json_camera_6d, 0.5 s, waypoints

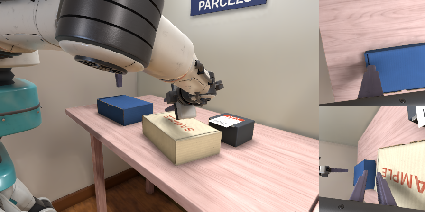R 32 -5 698, -25 16 96, 13 98 -13, 24. L -213 -113 1043, -1 96 27, 68 20 -71, 0. Base. Camera 1110, 1 -96 -27
{"right": {"position": [0.032, -0.005, 0.698], "rotation": [0.960, -0.088, 0.266, 0.126, 0.983, -0.130], "gripper": 0.024}, "left": {"position": [-0.213, -0.113, 1.043], "rotation": [0.738, -0.179, 0.651, 0.675, 0.203, -0.709], "gripper": 0.000}, "base": [0.000, 0.000, 0.000]}

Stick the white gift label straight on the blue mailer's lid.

{"right": {"position": [0.200, 0.029, 0.596], "rotation": [0.986, 0.134, 0.103, -0.146, 0.981, 0.125], "gripper": 0.024}, "left": {"position": [-0.212, -0.112, 1.043], "rotation": [0.738, -0.179, 0.651, 0.675, 0.203, -0.709], "gripper": 0.000}, "base": [0.000, 0.000, 0.000]}
